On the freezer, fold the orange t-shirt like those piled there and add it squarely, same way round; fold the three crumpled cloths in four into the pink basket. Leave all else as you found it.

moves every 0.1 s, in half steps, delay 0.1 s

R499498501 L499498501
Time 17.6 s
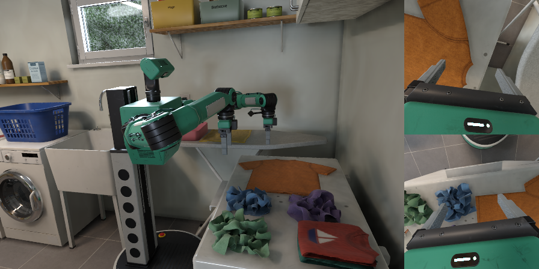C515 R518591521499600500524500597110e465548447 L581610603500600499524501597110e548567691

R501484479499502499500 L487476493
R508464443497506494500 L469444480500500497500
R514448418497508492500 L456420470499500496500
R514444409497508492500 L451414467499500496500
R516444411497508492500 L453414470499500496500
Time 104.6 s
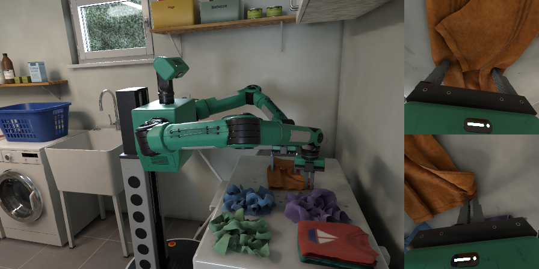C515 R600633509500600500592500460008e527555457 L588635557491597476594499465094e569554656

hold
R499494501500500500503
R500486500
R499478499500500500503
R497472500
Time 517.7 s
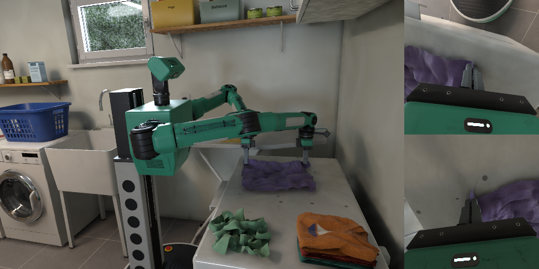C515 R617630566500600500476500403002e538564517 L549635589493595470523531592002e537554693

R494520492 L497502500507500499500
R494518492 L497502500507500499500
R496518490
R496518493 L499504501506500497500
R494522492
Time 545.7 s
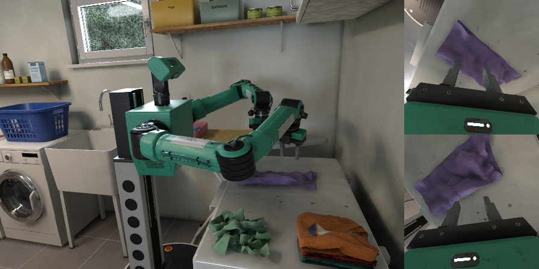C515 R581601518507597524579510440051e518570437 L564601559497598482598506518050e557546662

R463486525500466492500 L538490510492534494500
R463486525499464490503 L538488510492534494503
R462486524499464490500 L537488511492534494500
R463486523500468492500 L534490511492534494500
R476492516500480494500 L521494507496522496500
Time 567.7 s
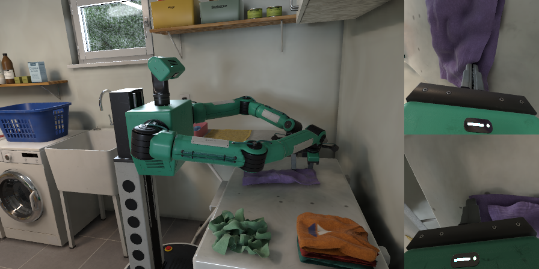C515 R623635564510590541479543412000e538588491 L600632554487582444520557579002e560570664

L504494516
R497504500 L506498517
Re501502510 L507500518e497498506
L507498518
L506498517
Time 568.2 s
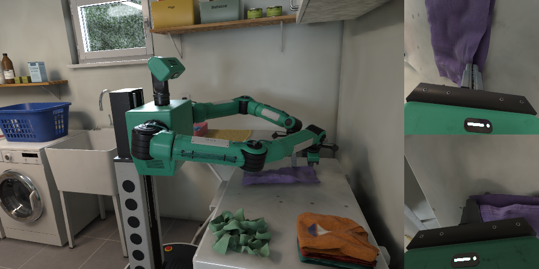C515 R623635564510591541479542412000e539588491 L602630559487582444520557580002e558569667

L504502513
L503508511
L504512510
L504512510
hold
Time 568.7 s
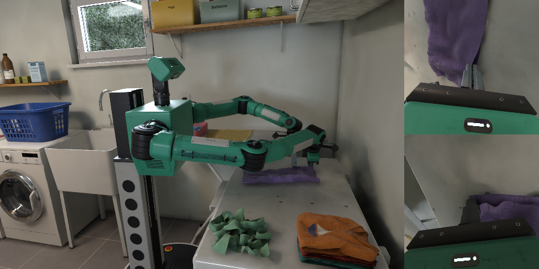C515 R623635564510591541479542412000e539588491 L603632563487582444520557580002e557570669

L499500501
hold
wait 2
R500492503 L499500499
R503480506 L500502500
R506468508 L500502500
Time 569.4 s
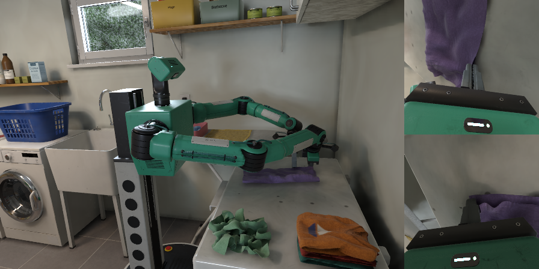C515 R623635564510591541479542412000e539588492 L604633564487582444520557580002e557571669

R504464507500500500510 L497500500500500500506
R499466501500500500507 L497496500
R493470493499500499503 L499494501500500500507
R493470487 L500494503
R492470489500500500507 L499494501500500500506
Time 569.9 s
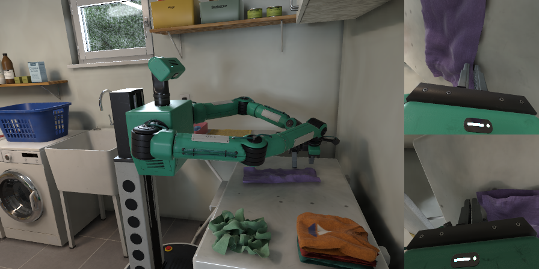C515 R624627566510591541479542412004e539583494 L604633564487582444520557579010e557571669

R492470489 L499494504
R490470487500498500505 L499492504500500500503
R483472477497486494500 L494484506501508493500
R475474466496474490506 L490474507501518487504
R470476456493468487500 L489470508501524484500
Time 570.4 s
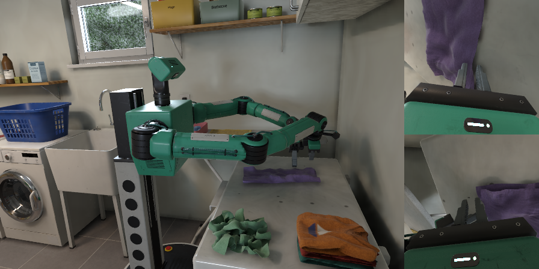C515 R622620562510591540483541411016e539580488 L604631565487582445522557579019e556571670

R470476456493468487505 L489470508503524486504
R470476459493466487500 L487472510503524486500e499484501
R470476459494466489506 L487470510501524484504
R470474459494466489500 L489470508501524484500
R470476459493466487505 L489470508501524484503
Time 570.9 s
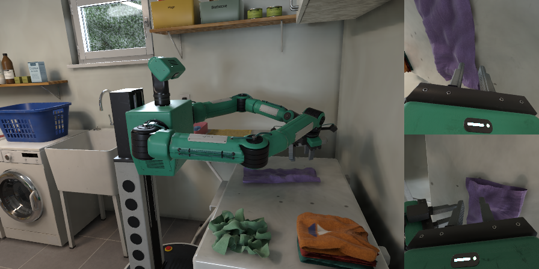C515 R615615552509592537514536408033e537578475 L602624568487585449546551573031e555567673

R472476458493468487500 L489470508501524484500
R470476456493468487506 L489470508503524483504
R472474458493466487500 L489470508504524484500
R470476462494466489500 L489472508503524486500
R467482470494470492500 L487474501503526486500
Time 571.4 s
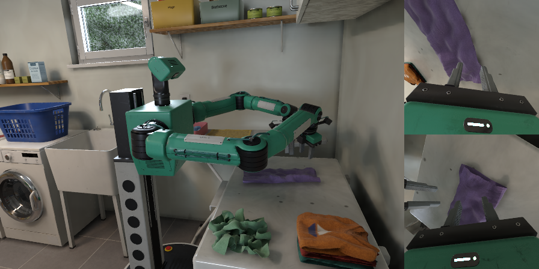C515 R608609541509594534545527415044e533576463 L599617571489588453568541561038e554564674

R463486480494474492500 L483478497503530486504e506486489
R462488487496474493500 L482480493504532487500
R462488487496474493504 L482482493504530487500
R460490489496474493500 L483480492504530487500
R460490489496476493500 L483480494504530487504
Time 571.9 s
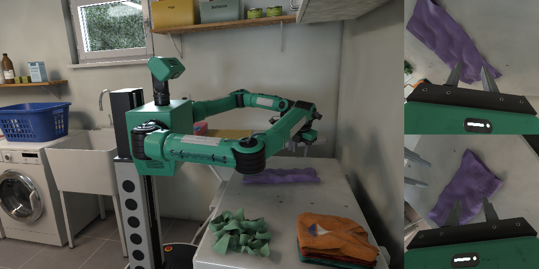C515 R599605536507595532567519428048e530574455 L596612570488590459586530542042e554561674

R460488489496474493500 L482480493504530487500
R462488487497474492500 L482480493506532486500
R460488489497474492500 L482480493504532484500
R462490487496476493503 L483480494504530487504e506484486
R460490489496474493500 L483480494504530487500
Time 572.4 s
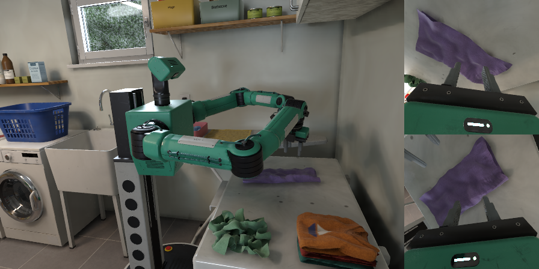C515 R589603533507595530583511445048e526574449 L592607569489593466597517517046e555558671

R462490487496474493503 L483480494504530487500
R462490487496474493500 L483480492504530487500
R463488489496474493500 L483480492504530487504
R462488487496474493500 L483480492504532487500
R463490489496478493500 L483482494504530487500
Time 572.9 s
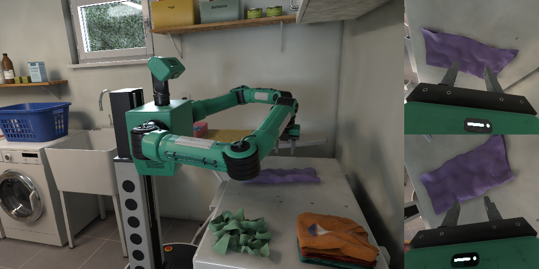C515 R580601530507596528594503466053e523573443 L588602568492596472599506490054e556555669

R476492493497486497500 L489488497503518492500
L496494499
hold
R499500501500500500500
R497504500 L496504499
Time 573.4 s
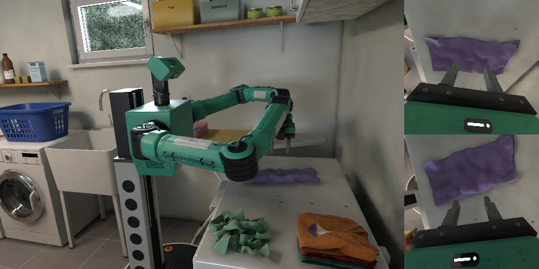C515 R575599528506596526597500476053e521573441 L586600567494597475597500476054e556554668

R499532504500498500500 L494530494500498500500e504510496
R503562508500496500500 L492560492500496500500e507520493
R506580511500496500500 L492578489500496500500e508530494
R506582511501496499500 L492580489499496499500e508536494
R504580513501496499500 L490580490500494500500e508532492
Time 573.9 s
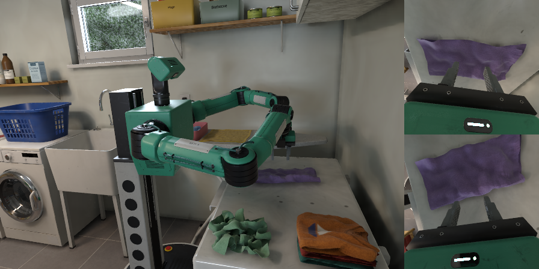C515 R576611530505596527598500478053e521578441 L585611565494597475598500478054e557557667

R504578513499494499500 L489578489500494500500
R504578513499494499500 L490578487
R503576511500496500500 L492574489501496499500
R501560507 L494558494
R499536501 L497534497
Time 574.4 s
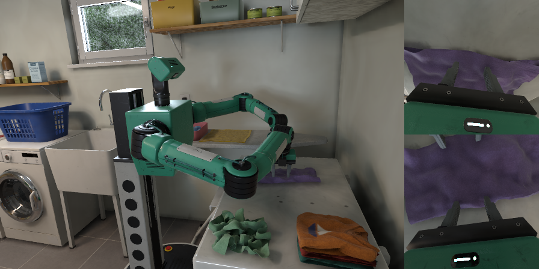C515 R578632533505596527599500483053e521589444 L583632562495597475598500483054e559566665

R497514500 L497516500499500499500
hold
R499504499
R499504499500500500494 L499508501501500501492
hold
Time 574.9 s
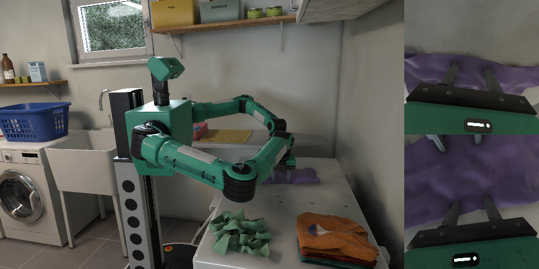C515 R578636534505596527599500483053e521592444 L583636562496597474599499483054e559568665

hold
hold
R499504499500500500493 L497508500500500500493
hold
R499504499500500500493 L497508500501500501493
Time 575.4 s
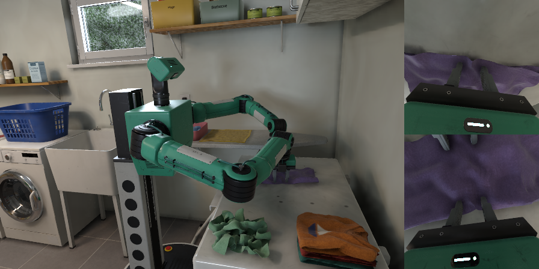C515 R578636534505596527599500483040e521592444 L583636562496597474599499483040e559568665

hold
R499504499499500501493 L499508501500500500493
hold
R499504501500500500493 L499508501501500501493
L497508500501500501500
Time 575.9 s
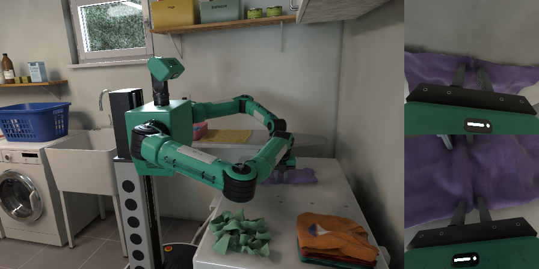C515 R578636534505596527599500483026e521592444 L583636562496596474599499483027e559568665

hold
R499504499500500500493 L497508500500500500493
hold
hold
R497504500499500501495 L499508501501500501494
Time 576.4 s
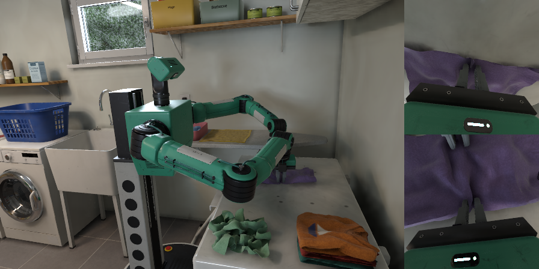C515 R578636534505596527599499483013e521592444 L583636562496597474599499483014e559568665

hold
hold
R497504500500500500495 L497506500500500500495
hold
hold
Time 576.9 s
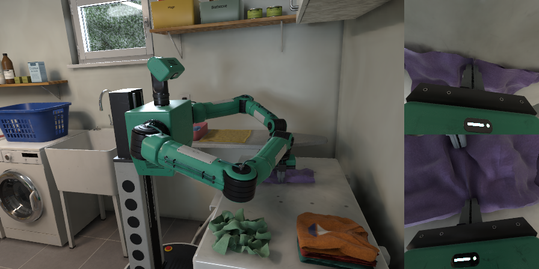C515 R578636534505596527599499483002e521592444 L583636562496597474599499483002e559568665

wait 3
R499494499 L499496501
R499482499 L499484501e501490496
R497472500 L497474500e501486496
R496466501 L497468500e500482497
R497468500 L497470500
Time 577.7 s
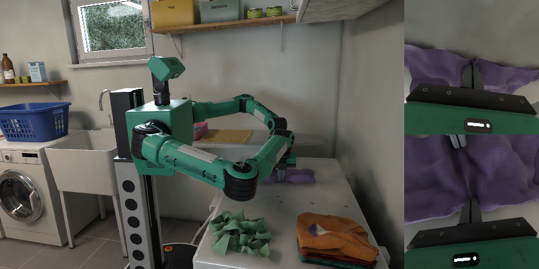C515 R578633534505596527599500483002e521590444 L583633562496597474599500483002e559567665

R499472499 L497472500
R499480499 L497480500
R497492500 L497492500
hold
hold
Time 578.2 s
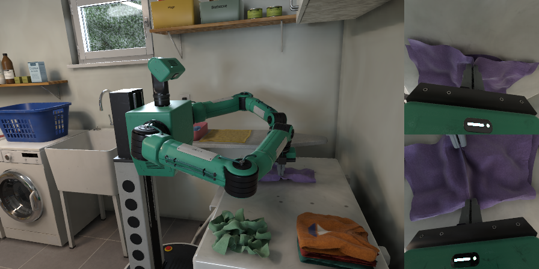C515 R578628534505596527599500483002e522588444 L583628562496597474599500483002e559564665

hold
hold
R497510497 L497508497
R497520497 L497520494
R497526497 L497526494
R497526497 L497526494
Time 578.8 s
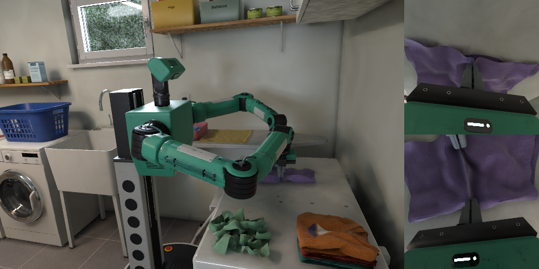C515 R578631533505596527599500483002e522589444 L583631561496597474599500483002e559565665

R497526497 L497524497
R499524499500500500510 L497522500500500500510
R497516500500500500509 L497514500500500500509
R497506500 L497506500
hold
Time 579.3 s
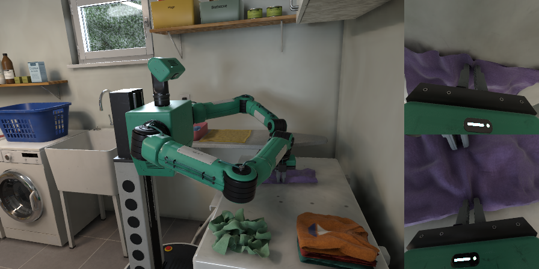C515 R578636533505596527599500483011e521592444 L583635561496597474599500483011e560568664

R499502499500500500511 L497504500500500500511
hold
hold
hold
R497502500500500500511 L499504501501500501511
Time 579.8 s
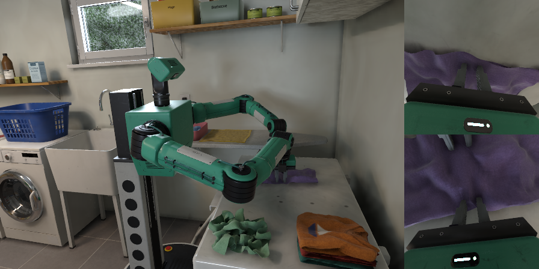C515 R578636533505596527599499483022e521592444 L583636561496597474599499483022e559568664

hold
R499502499500500500511 L499504499500500500511
hold
R497502500499500501511 L499504499500500500511
hold
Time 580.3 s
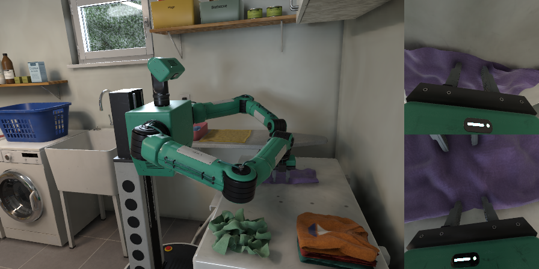C515 R578636533505596527599499483053e521592444 L583635561496597474599499483052e560568664

hold
L499504501
hold
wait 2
R499484501 L497486497
R500470503 L497472492
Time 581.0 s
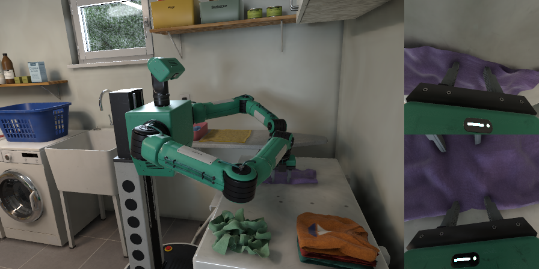C515 R578636533505596526599500483054e521592444 L583635561496597474599500483054e560568664

R500472506 L496474484
R497488506 L494488483
L494496489
hold
hold
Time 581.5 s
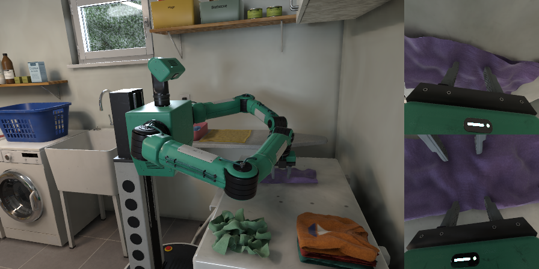C515 R578632534505596526599500483054e522590445 L582632558496597474599500483054e560567662

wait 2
R494506503501504499500 L500506494500504500500e506498486
R493514507501506499500 L501514490500508500500
R494522506 L501522490
R496524501501502501500 L497524497
R497516500 L497516500
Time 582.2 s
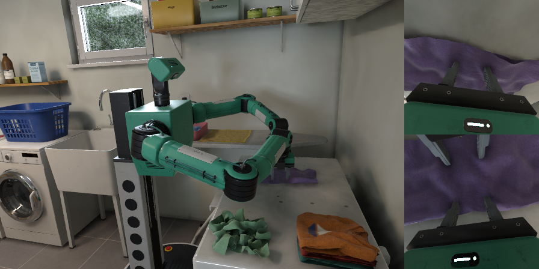C515 R577635535506596527598499480054e521591445 L583635557495597474598500480054e561567660

hold
R499506499499500499492 L497508500501500501493
hold
hold
hold
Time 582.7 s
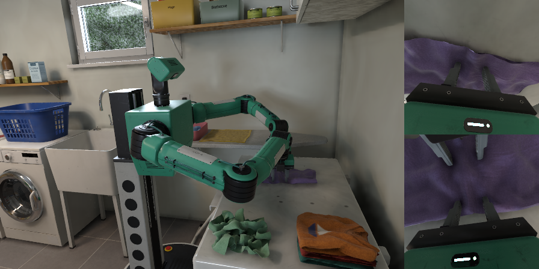C515 R577636535506596527598500480046e521592444 L582636557495597474598500480047e561568660

R500506500500500500494 L499508501500500500493
hold
hold
hold
R499506499499500499492 L499508501501500501493
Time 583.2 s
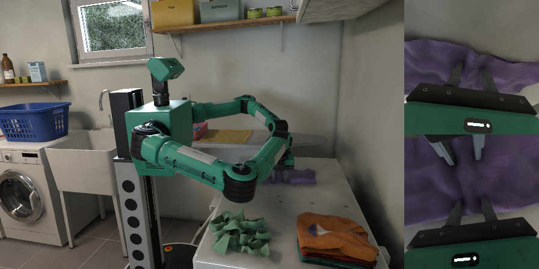C515 R577636535506596527598500480041e521592445 L582636557495596474598500480040e561568660

hold
hold
hold
R500506500500500500494 L499508501500500500493
hold
hold
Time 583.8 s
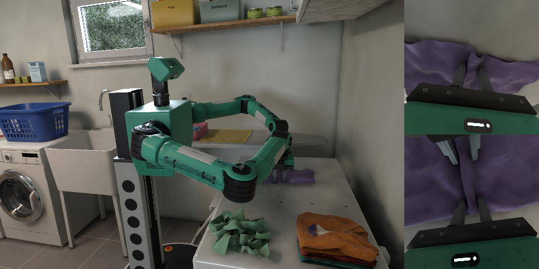C515 R577636535506596527598500480027e521592445 L583636557495596474598500480026e561568660

hold
R499506499500500500493 L497508500501500501493
hold
hold
hold
R500506500497500500493 L499508501500500500493
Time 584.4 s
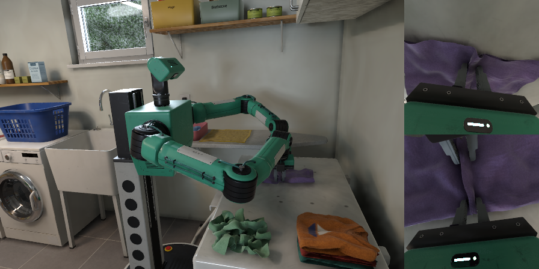C515 R577636535506596527598500480020e521592444 L582636557495597474598500479020e561568660

hold
R500506500500500500500
hold
R499506499500500500495 L499508501500498500495
hold
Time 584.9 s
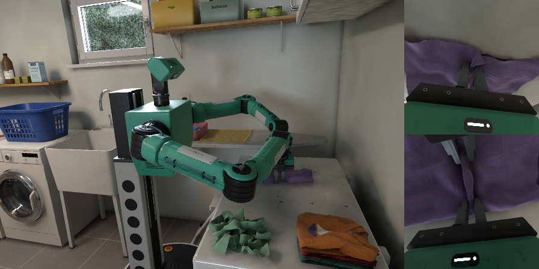C515 R577636535506596527598500480014e521592445 L582636557495596474598500479013e561568660

hold
hold
R499506499500500500495 L497508500501500501495
hold
R499506499
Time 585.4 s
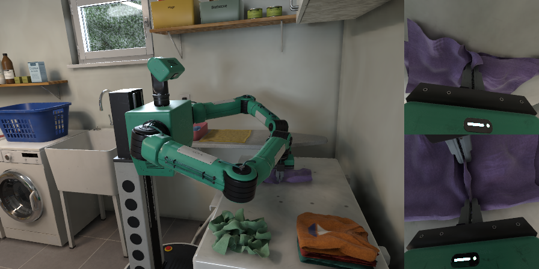C515 R577636535506596527598500479003e521592445 L583636557495596474598500480002e561568660

hold
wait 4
R499494499 L497496503
R499482499 L497484503
R500472500 L499474501
R497470500 L497468500
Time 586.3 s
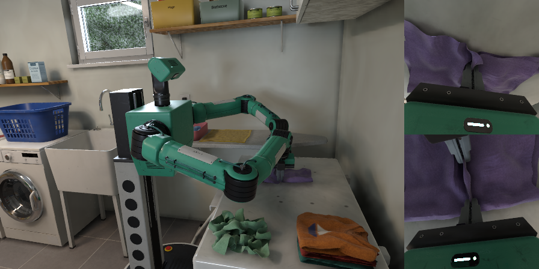C515 R577634535506596527598500479003e521591445 L583634557495596474598500480002e561568660

R496470499 L497468500
R499472499 L497472500
R499480499 L497482500
hold
hold
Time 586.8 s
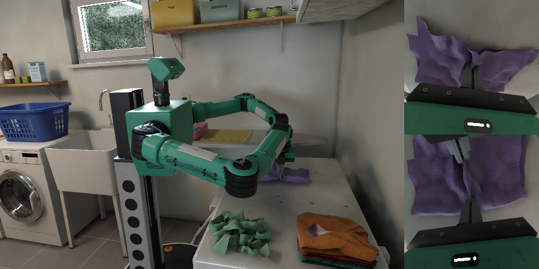C515 R577628535506596527598500480003e522588445 L582628557495597474598500480002e561565661

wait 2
R496472499 L497472500e500484497
R494444500 L497444500e499472499
R494428500 L494428500e497468500
R493430499 L493432501e497470497
R494430497 L496432501
